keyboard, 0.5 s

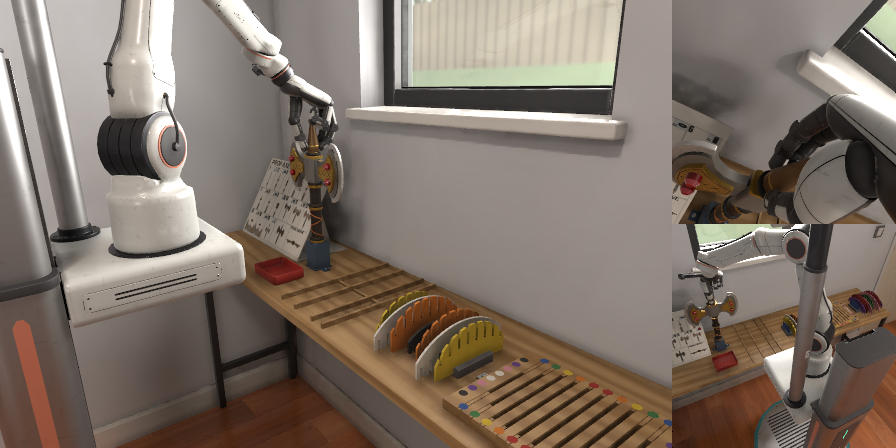R -74 181 1392, -1 100 1, 91 0 42, 23, tips 21 44 176, 34 88 178, 9 89 178, -15 61 80, -31 59 72. Base. Camera 555, -1 29 96, 100 4 0

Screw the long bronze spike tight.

> d1 e49 x15
